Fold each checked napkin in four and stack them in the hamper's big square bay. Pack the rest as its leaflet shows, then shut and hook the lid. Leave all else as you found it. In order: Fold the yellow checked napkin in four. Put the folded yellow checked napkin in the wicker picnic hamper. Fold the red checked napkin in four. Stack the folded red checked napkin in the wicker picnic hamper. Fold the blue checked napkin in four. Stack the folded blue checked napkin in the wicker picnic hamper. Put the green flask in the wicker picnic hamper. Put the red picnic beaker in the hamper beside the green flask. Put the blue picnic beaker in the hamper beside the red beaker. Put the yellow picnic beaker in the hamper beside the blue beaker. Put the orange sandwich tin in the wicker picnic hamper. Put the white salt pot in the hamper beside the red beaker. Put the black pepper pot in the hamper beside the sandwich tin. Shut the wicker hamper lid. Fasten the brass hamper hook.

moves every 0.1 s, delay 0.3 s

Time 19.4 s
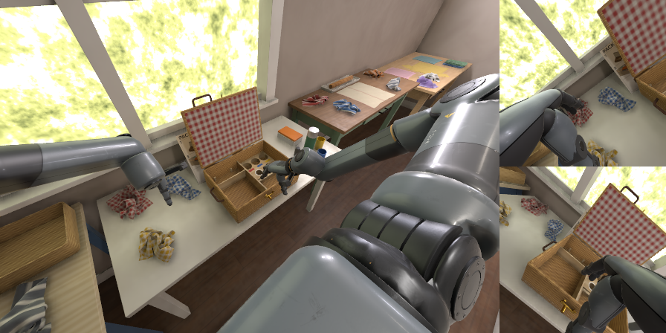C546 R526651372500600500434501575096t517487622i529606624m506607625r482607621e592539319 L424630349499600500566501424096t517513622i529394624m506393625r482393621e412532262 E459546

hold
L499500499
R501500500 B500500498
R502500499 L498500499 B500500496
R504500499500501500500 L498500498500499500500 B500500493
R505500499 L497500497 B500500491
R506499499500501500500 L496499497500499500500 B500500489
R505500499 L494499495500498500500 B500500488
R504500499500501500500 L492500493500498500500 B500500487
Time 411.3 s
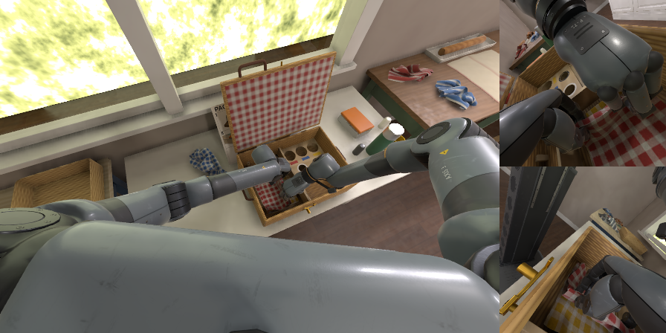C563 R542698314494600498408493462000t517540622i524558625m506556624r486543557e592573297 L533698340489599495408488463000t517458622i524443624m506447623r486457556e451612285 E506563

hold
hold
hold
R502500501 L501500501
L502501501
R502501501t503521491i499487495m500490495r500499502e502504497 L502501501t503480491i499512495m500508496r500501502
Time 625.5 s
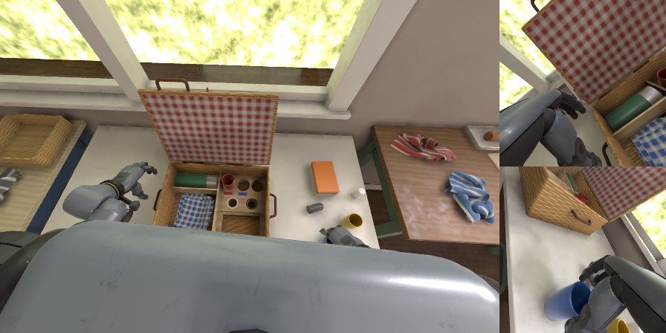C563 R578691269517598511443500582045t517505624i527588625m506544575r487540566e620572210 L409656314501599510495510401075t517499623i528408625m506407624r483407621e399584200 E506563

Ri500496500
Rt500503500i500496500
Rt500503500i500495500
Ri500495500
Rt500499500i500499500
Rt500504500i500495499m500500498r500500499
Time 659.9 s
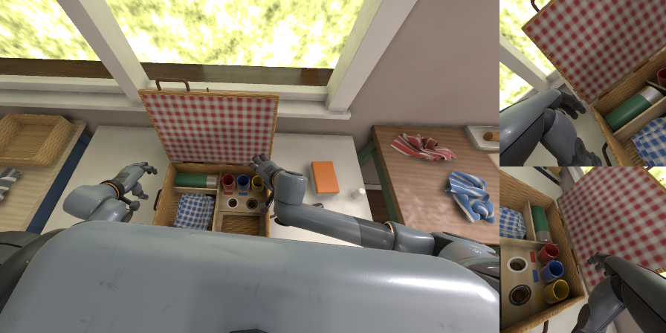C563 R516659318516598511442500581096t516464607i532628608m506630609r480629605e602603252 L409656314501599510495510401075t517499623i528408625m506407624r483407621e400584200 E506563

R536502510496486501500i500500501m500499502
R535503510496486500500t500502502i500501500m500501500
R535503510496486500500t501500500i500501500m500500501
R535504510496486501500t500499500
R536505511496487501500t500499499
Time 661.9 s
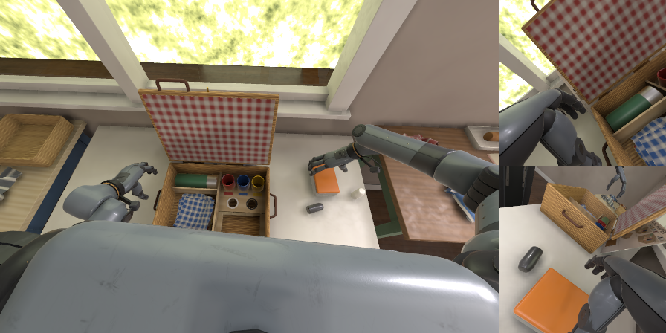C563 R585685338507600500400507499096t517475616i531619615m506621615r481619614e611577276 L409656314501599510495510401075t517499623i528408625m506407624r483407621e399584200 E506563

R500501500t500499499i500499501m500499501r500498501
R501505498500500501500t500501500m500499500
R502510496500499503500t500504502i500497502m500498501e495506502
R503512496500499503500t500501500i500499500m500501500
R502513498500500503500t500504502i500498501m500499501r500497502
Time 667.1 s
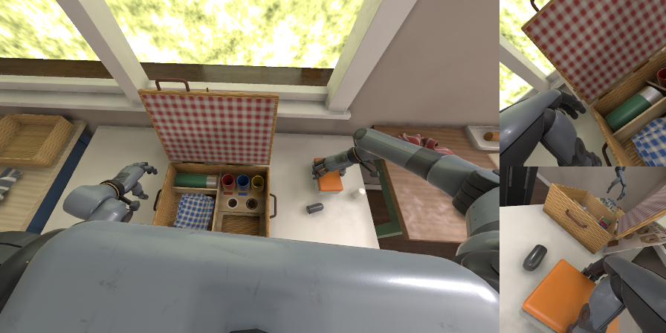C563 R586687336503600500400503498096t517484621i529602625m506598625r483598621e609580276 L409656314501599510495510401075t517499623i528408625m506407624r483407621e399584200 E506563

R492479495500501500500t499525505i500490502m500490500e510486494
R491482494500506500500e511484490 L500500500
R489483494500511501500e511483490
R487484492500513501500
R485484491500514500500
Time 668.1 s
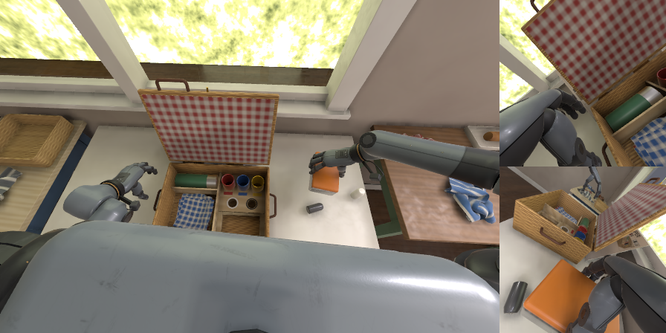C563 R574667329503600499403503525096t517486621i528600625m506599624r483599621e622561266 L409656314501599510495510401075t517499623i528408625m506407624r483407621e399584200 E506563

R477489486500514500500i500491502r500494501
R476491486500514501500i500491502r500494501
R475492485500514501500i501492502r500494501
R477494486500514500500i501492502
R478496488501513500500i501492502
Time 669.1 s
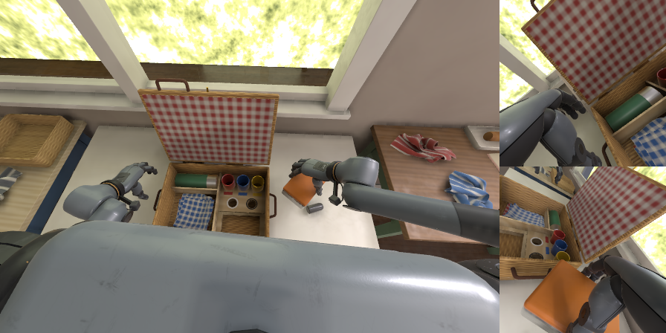C563 R549658315502600497429504570096t516486621i529601625m506599625r483600621e626566250 L409656314501599510495510401075t517499623i528408625m506407624r483407621e399584200 E506563

R479499485499513499500i501492502
R478499485499513500500i501491502r500494501
R478499486499513500500t499523505i501491502r500494501
R477498486499512499500i501491502r500494501
R477499485499512499500i501492502
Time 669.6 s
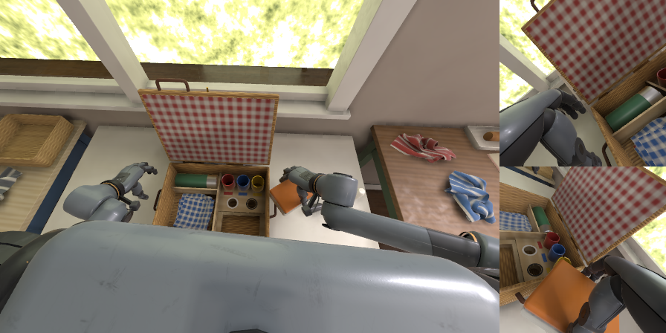C563 R537658307502600494449506586096t516486621i529601625m506600625r483600621e621580243 L409656314501599510495510401075t517499623i528408625m506407624r483407621e399584200 E506563

R478499486499513499500i501492502r500495501
R478499486498513499500t500523505i501492502
R477499487499513500500i501491502r500495501
R477499488499513500500i501491502r500495501
R478499490499513499500i501491502r500495501e473523499
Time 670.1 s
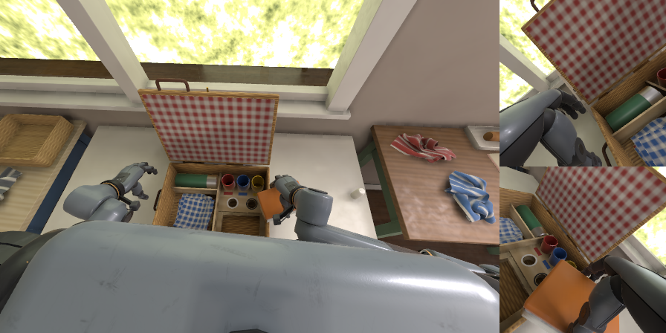C563 R525657300502600492473508596096t516486621i529601625m506600625r483600621e612596237 L409656314501599510495510401075t517499623i528408625m506407624r483407621e399584200 E506563

R478500490499512499500i501492502r500495501
R477499492499512500500t501523505i501492502r500495501
R477499493498512500500i501492502r500495501
R477499494499507499500i501491502r500495501
R476500494t500522505i501491502r500495501
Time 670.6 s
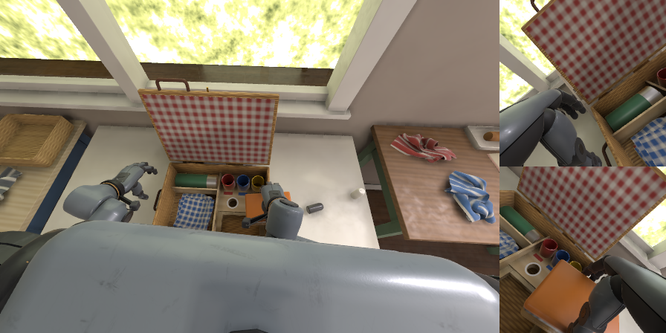C563 R513657294500599490498510599096t516486621i529601625m506600625r483600622e597609235 L409656314501599510495510401075t517499623i528408625m506407624r483407621e399584200 E506563

R476501495500500500500i501491502r500495501
R476503496i501491502r500495501e481507506
R478504497i501492502r500496501e482506507
R480506497i501492502r500496501e484505505
R483513498498500500500i501492502r500496501
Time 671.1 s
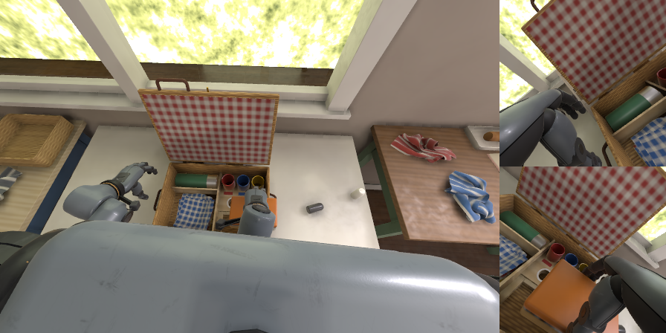C563 R500658291499599489507511599096t516486621i529601625m506600625r483600622e582617235 L409656314501599510495510401075t517499623i528408625m506407624r483407621e399584200 E506563

R486521499496500501500i501491502r499496500
R489528500495500501500i501491502m499489500r499496500
R492531500496500501500i501491502r499496500
R496530498498500500500i501492502m499489500r500495501
R499527496499500500500i501492502m499489500r500495501e500500501
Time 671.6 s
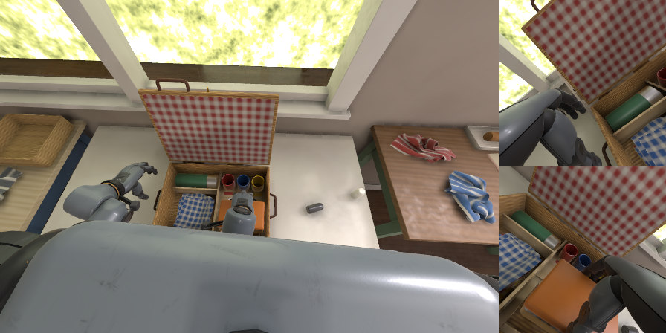C563 R490666290499599485507515599096t516486621i529601625m506600625r483600622e573620237 L409657314501599510495510401075t517499623i528408625m506407624r483407621e400584200 E506563

R501526494i501492502m499489500r500495501e501500501
R501523494i501491502m499489500r500495501e501500499
R501514496t500522505i501491502m499489500r500495501
Ri501491502m499489500r500495501
R500499500i501492502m499489500r500495501
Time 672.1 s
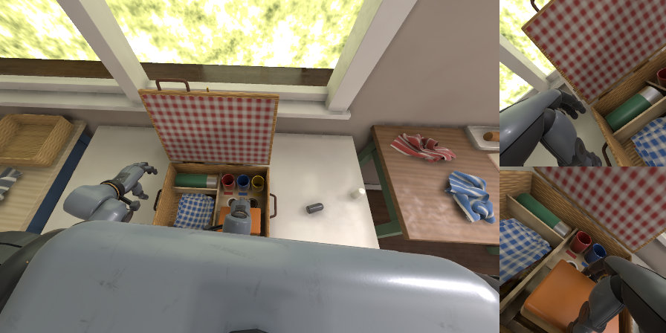C563 R489682288499598481507519598096t516486621i529601625m506600625r483600622e571620238 L409656314501599510495510401075t517499623i528408625m506407624r483407621e400584200 E506563

Ri501492502m499489500r499496501
Ri501492502m499489500r499496501
R499499499i501491502m499489500r499496501
R499500499i501491502m499489500r499496501
R499501499i501491502m499489500r499496500
R499502499i501492502m499489500r499496500
R500503499t500521505i501492502m499489500r499496500
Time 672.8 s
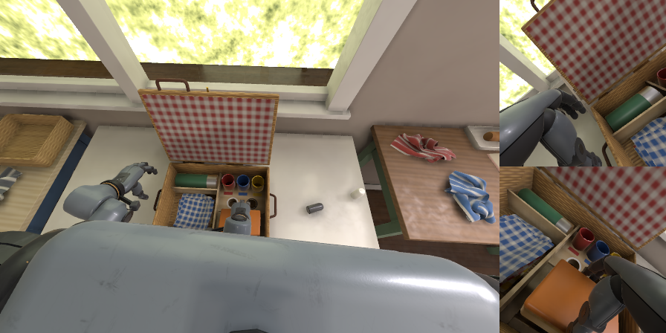C563 R488685287499598482507518598096t516486621i529601625m506600625r483600622e570620237 L409656314501599510495510401075t517499623i528408625m506407624r483407621e399584200 E506563

R500504500i501492502m499489500r500495501
R500504500i501491502m499489500r500495501
R500504500i501492502m499489500r500495501
R500505500i501492502m499489500r499495501
R500504500i501492502m499489500r499496501
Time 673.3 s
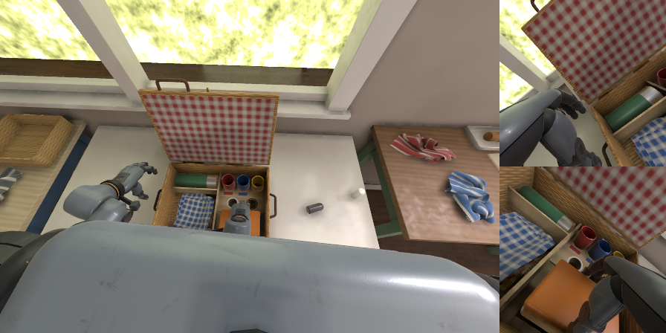C563 R488687286499598482507518598096t516486621i529601625m506600625r483600622e570621237 L409656314501599510495510401075t517499623i528408625m506407624r483407621e399584200 E506563

R500503500501500500500i501492502m499489500r499496501
R500503500i502492502m499489500r499496501
R501503500501501500500i502492502m499489500r499496500
R500502500502501500500i502492502m499489500r499496500
R500502500i502492502m499489500r499496500
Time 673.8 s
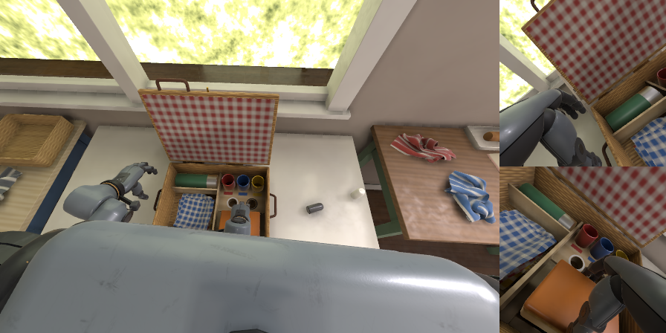C563 R488689286499598482506518598096t516486621i529601625m506599625r483600622e570621237 L409656314501599510495510401075t517499623i528408625m506407624r483407621e399584200 E506563

R500502500501500499500i502493502m499490500r499495501
R500502500501500499500t502522505i502493502m499490500r499495501
R500501500502500500500i502492502m499490500r499495501
Ri502492502m499490500r499496501
Ri502492502m499490500r499496500
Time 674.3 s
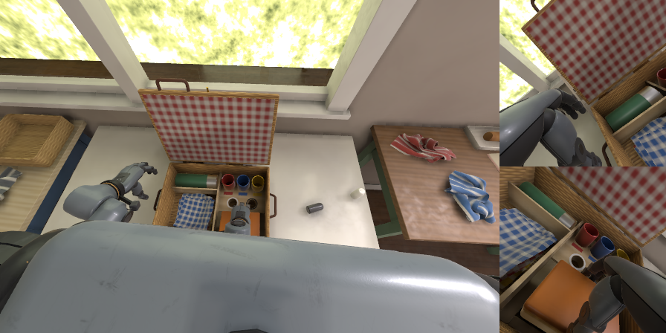C563 R488691286499599484506516599096t515485621i529601625m506599625r483600622e569621237 L409656314501599510495510401075t517499623i528408625m506407624r483407621e399584200 E506563

Ri502492502m499490500r499496500
Ri502492502m499490500r499496501
R500500501t501516504i501494501m499492500r499497501
Rt500505502i500498501m500497501r500499500
Rt500499500i500501500m500501500r500501500
Ri500502500m500502500r500502500
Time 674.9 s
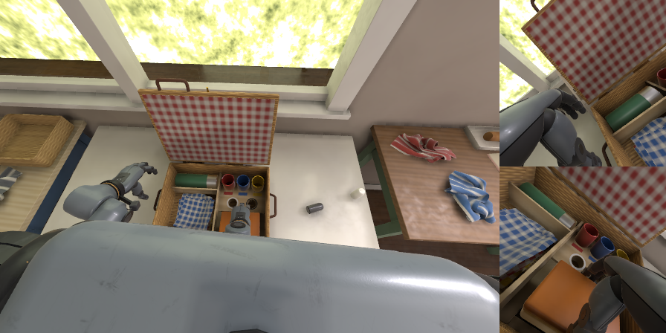C563 R488691286499599486506514599096t516485621i529601625m506599625r483599622e570621237 L409656314501599510495510401075t517499623i528408625m506407624r483407621e399584200 E506563

Rt500498499i500503499m500503500r500503500
Rt501498499i501505498m500508499r499507499
Rt501501500m500507499
Ri500503499
Rt500502501m500502499
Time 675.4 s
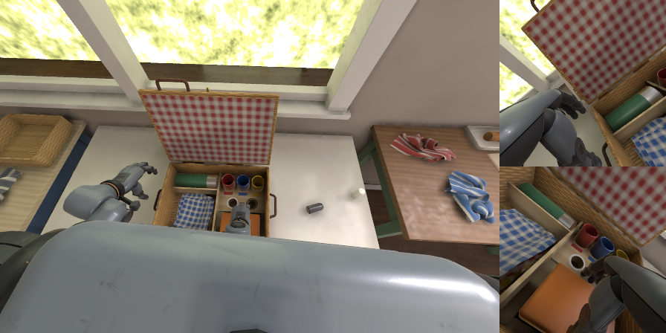C563 R488691286499599486506514599096t516484620i529603625m506601625r482602622e570621237 L409656314501599510495510401075t517499623i528408625m506407624r483407621e399584200 E506563

R500498500i500501500r500501500
R500496500
R501494501
R501492502
R500489502
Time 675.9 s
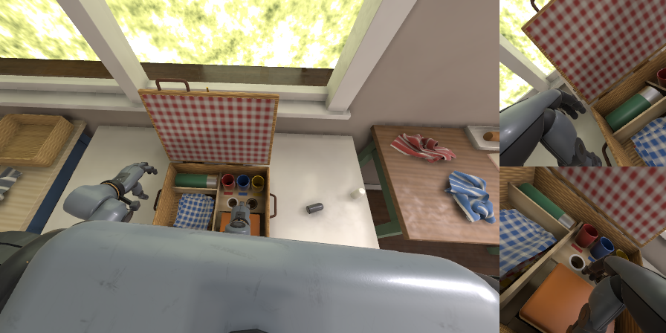C563 R488691286499599486506514599096t517485621i529607623m506608624r482608621e570621237 L409656314501599510495510401075t517499623i528408625m506407624r483407621e399584200 E506563

R500487502
R500485503e502500503
R501482504e503499504
R502477505501498500500e505499503
R503473505502497500500e507498503
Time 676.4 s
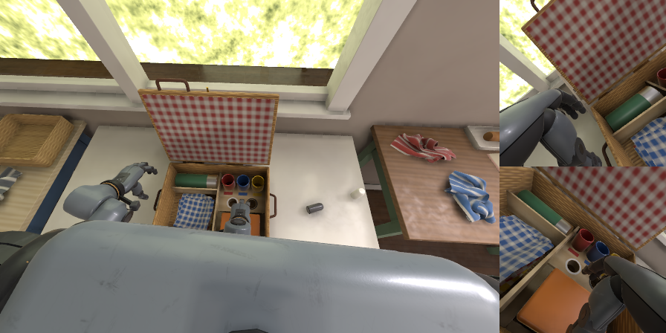C563 R488685287499599486507514599096t517485621i529607623m506608624r482608621e570620236 L409656314501599510495510401075t517499623i528408625m506407624r483407621e399584200 E506563

R505467505503496499500e509498504
R506465506502496499500
R504478504501497500500
R502493502
hold
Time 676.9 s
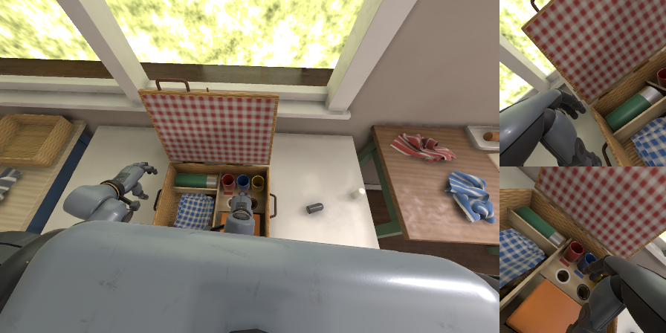C563 R490670290500599489502511599096t517485621i529607623m506608624r482608621e574620238 L409656314501599510495510401075t517499623i528408625m506407624r483407621e399584200 E506563

hold
hold
Rm500494501r500498500
Rt500501500i500499500m500467495r502479501
Rt500501501i500498501m500445476r504448487
Rm500448458r505437458
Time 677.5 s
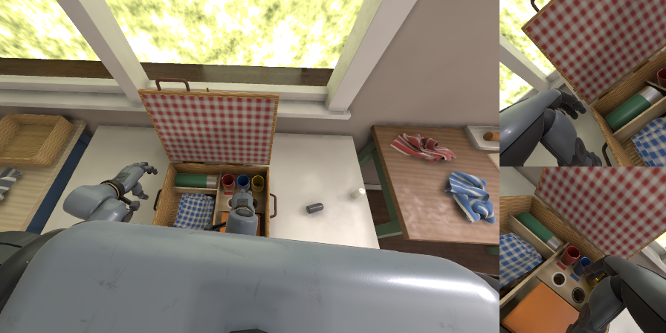C563 R491666291500599490500510599096t517485621i529607623m506608624r482608621e576619239 L409656314501599510495510401075t517499623i528408625m506407624r483407621e399584200 E506563

Rm500470458r503458448
Rr501484463
Rt500501500r500499484
Rm500500497r500500495
R503499501t500503501i500497501m500500499
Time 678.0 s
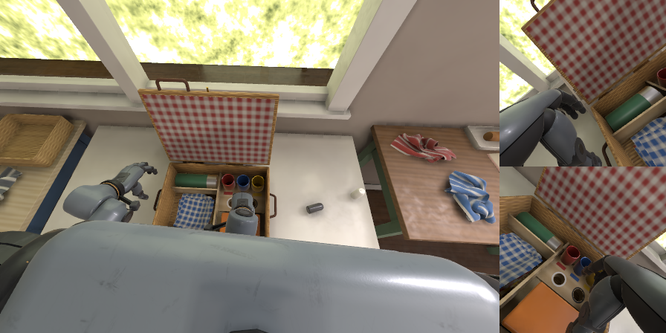C563 R491666291500599490500510599072t517486622i529606624m506545581r487540576e575619239 L409656314501599510495510401075t517499623i528408625m506407624r483407621e399584200 E506563

R518496505501497499500t500508502i499495501r500500499
R535493509502495498500r500500499
R543492511503494498500t500502501i500497501e542482501
R544492511503493499500t500506502i499493502m500500499r500500498
R543493511502493499500t500499500i500498500r500501500
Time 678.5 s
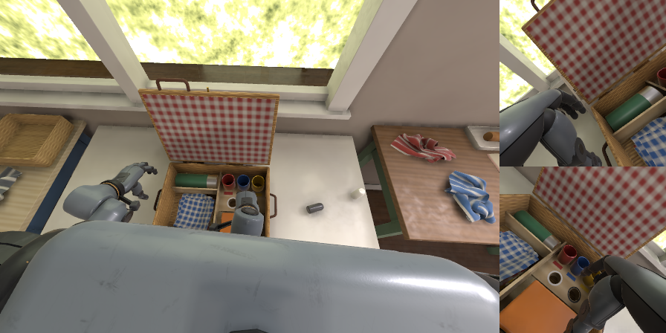C563 R497665293501600491497509600065t517491623i529601625m506544575r487540567e579618239 L409656314501599510495510401075t517499623i528408625m506407624r483407621e400584200 E506563

R542495511502493498500t500502501i500497501r500501500
R541496511502494498500t500510502i499490502m500500498r500500498
R542496510502494498500t500500499i500501499m500500501r500499500e535468498
R542497510503493498500t500503500i500498500m500499500e533465498
R542498510503493498500t500509501i500492500m500500498r500500498e529464496
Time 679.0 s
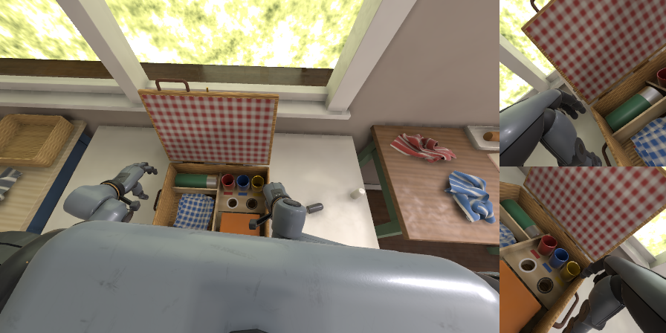C563 R520662299505600496485504599059t517495624i528597626m506544574r487541566e601606238 L409657314501599510495510401075t517499623i528408625m506407624r483407621e399584200 E506563

R542498510502494498500t500496499i500504499m500500501r500500501e526464495
R541499509502494498500t500496498i501505498e523463495
R540500509502495499500t500496498i501505498m500500502r500500502e519463496
R541501509501496499500t500501499i500499499
R543502510500496499500t500501500i500499500
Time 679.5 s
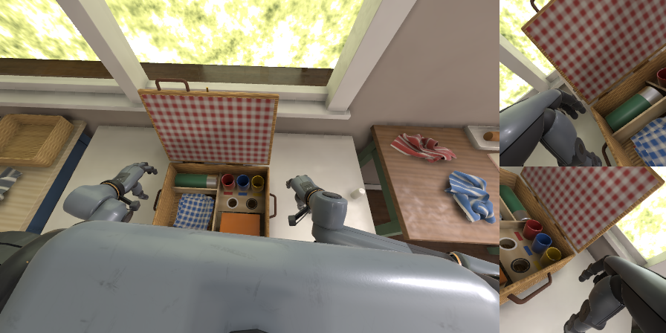C563 R543660305509600502472501596050t517501625i528592627m506544574r487540565e618587236 L409656314501599510495510401075t517499623i528408625m506407624r483407621e399584200 E506563

R545504510500496500500t500507501i500494501m500500499r500500499
R545505510500496500500t500501500i500498500m500501500r500501500
R544506509500496500500t500505500i500495500m500500499r500500499
R543507508501497500500t500511500i499490500m500500497r500500497
R543508508501497500500t500498500i500501500m500500501r500500501
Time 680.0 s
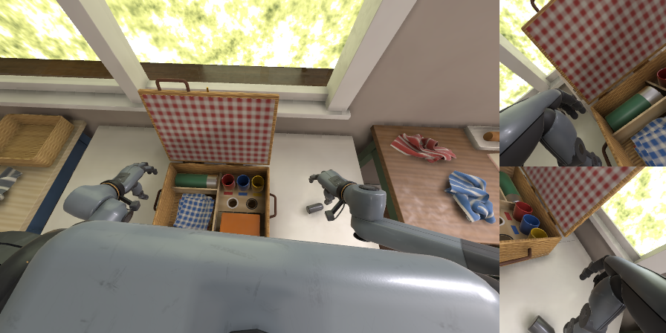C563 R566662310510599504464500593049t517502624i528591626m506544575r487540566e626568234 L409657314501599510495510401075t517499623i528408625m506407624r483407621e399584200 E506563

R543510508500496500500m500500501
R542510509500496499500r500500502
R539510509500496499500
R537511508500496500500
R535512506501496500500
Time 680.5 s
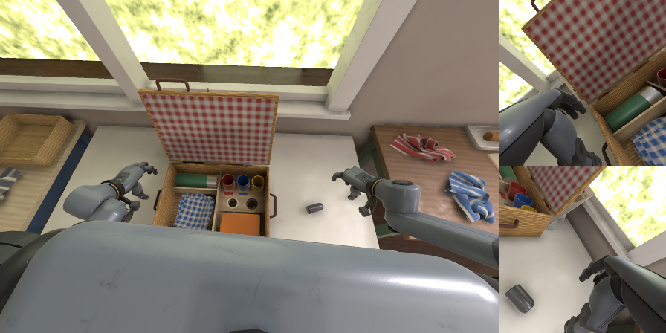C563 R590667314510599505457500590048t517503624i527590625m506544575r487540567e628560232 L409656314501599510495510401075t517499623i528408625m506407624r483407621e399584200 E506563

R532512506501496499500
R529513504500496499500
R526513505500497499500t500501500
R522514504500498500500t500503500i500497500
R520516504t500500499i500499500
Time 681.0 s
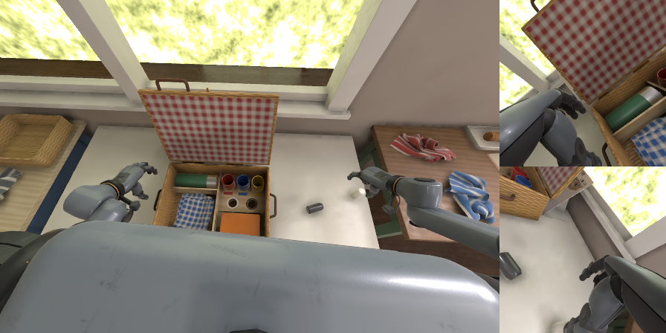C563 R610673318510599506450500587050t517501624i528591625m506544575r487540567e627563233 L409656314501599510495510401075t517499623i528408625m506407624r483407621e399584200 E506563

R517519503t500504500i500496500r500500499
R514519502t500499500i500501500r500499500
R508513501r500500501
Rr500500501
hold
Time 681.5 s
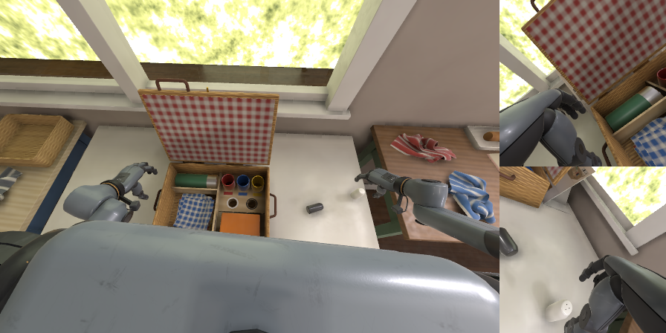C563 R621682320510599506448500585046t517504624i527588625m506544575r487540566e625571237 L409656314501599510495510401075t517499623i528408625m506407624r483407621e399584200 E506563

hold
hold
hold
R502500500
hold
hold
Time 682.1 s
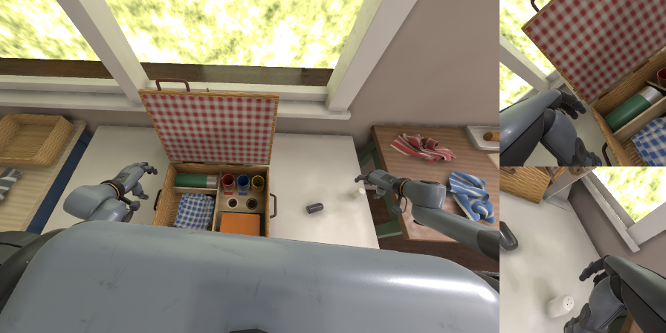C563 R622685320510599506448500585049t517502624i527590625m506544575r487540567e624574238 L409657314501599510495510401075t517499623i528408625m506407624r483407621e400584200 E506563

hold
R499506500t500504500i500497500
R498512499
R498514499i500497500
R499513499t500503500i500497500r500500499
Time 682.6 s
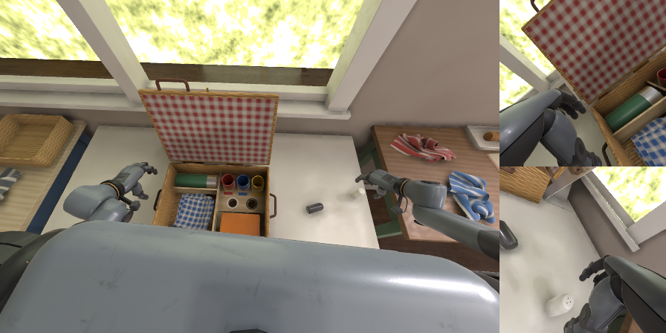C563 R623685320510599506448500585049t517502624i527590625m506544575r487540567e624574238 L409656314501599510495510401075t517499623i528408625m506407624r483407621e399584200 E506563

R499512500t500501500i500499500
R500511500t500503500i500496500
R500511500t500503500
R499511500i500496500
R500510500t500502500i500497500
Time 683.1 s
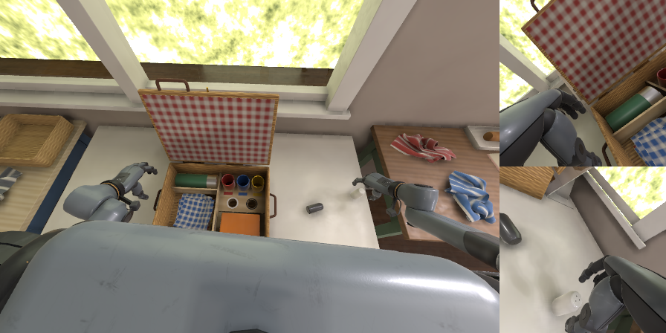C563 R622691320510599506448500585042t517506624i527586625m506544575r487540567e622580239 L409656314501599510495510401075t517499623i528408625m506407624r483407621e399584200 E506563

R500509500t500502500
Rt500502500
Rt500499500
Rt500507500i499490499m500500499r500500499
Rt500501500i500499500m500500501r500500501
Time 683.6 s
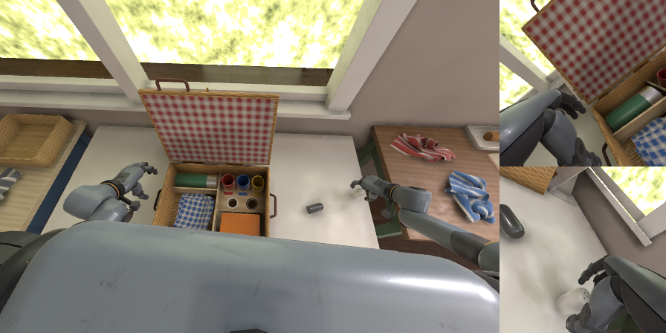C563 R622697320510599506448500585036t517510624i527581625m506544575r487540566e619585240 L409656314501599510495510401075t517499623i528408625m506407624r483407621e399584200 E506563

Rt500503500i500497500m500499500r500500501
Ri500498500m500500501
Rt500504500i500495500
Rt500504500i500494500
Rt500505500i500495500
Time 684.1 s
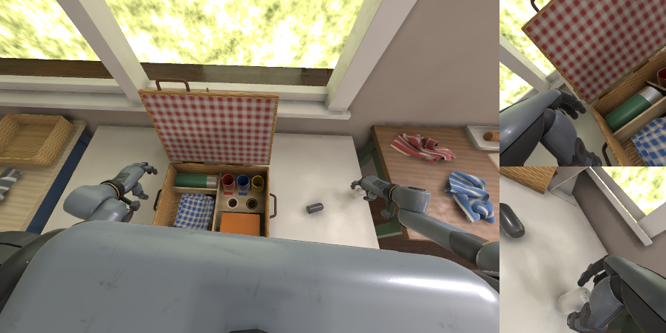C563 R622697320510599506448500585031t517513624i526576625m506544575r487540567e619585240 L409656314501599510495510401075t517499623i528408625m506407624r483407621e399584200 E506563

Rt500505500i500494500
R501500500t499505500i499494500
Rt499505500i499494500
R500500500t500503499i500497499m500500499r500500499
Rt501507499i499494498m500500498r500500498
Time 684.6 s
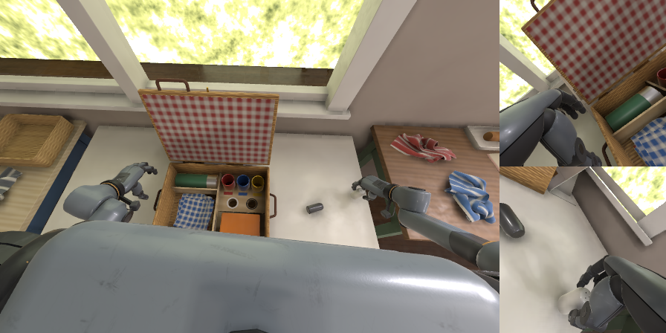C563 R622697320510599506448500585022t517519624i526569625m506544575r487540567e619585240 L409656314501599510495510401075t517499623i528408625m506407624r483407621e399584200 E506563

Rt502511498i499490497m500500497r500500497
Ri499490497m500500497r500500497
Rt502512498i499488497m500500497r500500497
Rm500500497r500500497
Rm500500497r500500497
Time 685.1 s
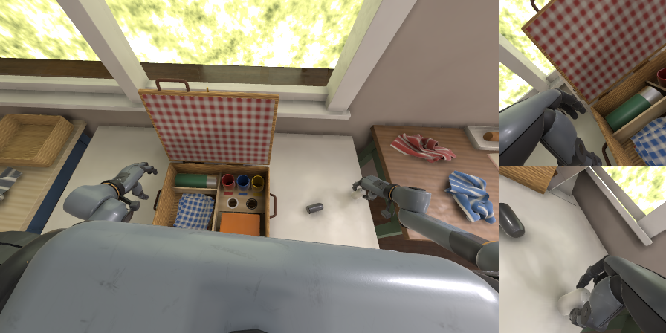C563 R622697320510599506448500585019t516520624i525567625m506544573r487540565e619585240 L409656314501599510495510401075t517499623i528408625m506407624r483407621e399584200 E506563

Rm500500497r500500497
hold
R500499500t503512498m500500497r500501497
R500493500
R500487500
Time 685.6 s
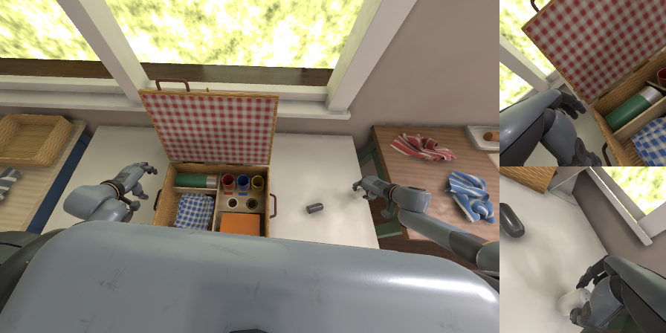C563 R622697320510599506448500585018t516520624i525566625m506544569r487540560e619585240 L409656314501599510495510401075t517499623i528408625m506407624r483407621e399584200 E506563

R500483500m500501497r500501499
R499481500
R496477500
R491473500
R484469500
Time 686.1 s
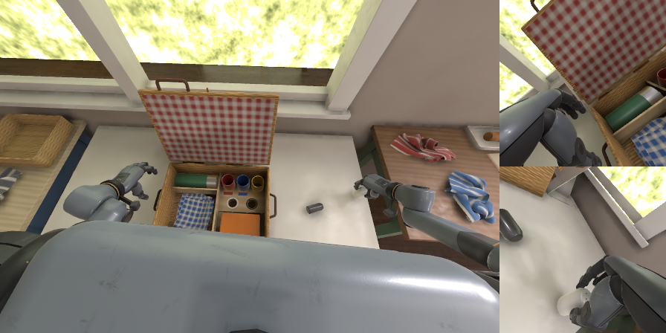C563 R622693320510599506448500585018t517520624i525566625m506544565r487541557e621581239 L409656314501599510495510401075t517499623i528408625m506407624r483407621e399584200 E506563

R477466499
R471466499
R468468500
R467474501
R466481500
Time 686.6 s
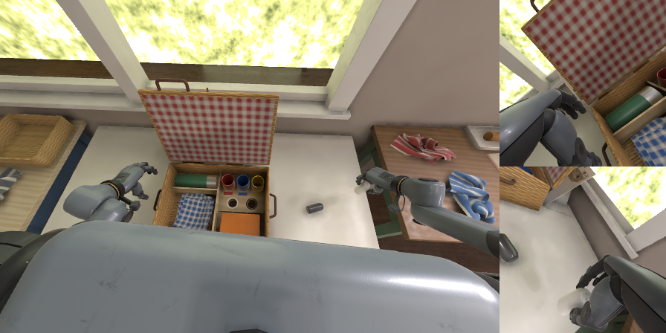C563 R615677320510599506448500585019t517520624i525566625m506545563r487542557e626567236 L409656314501599510495510401075t517499623i528408625m506407624r483407621e399584200 E506563

R466488500
R466493499
R464495498
R462496496e500499510
R460496495
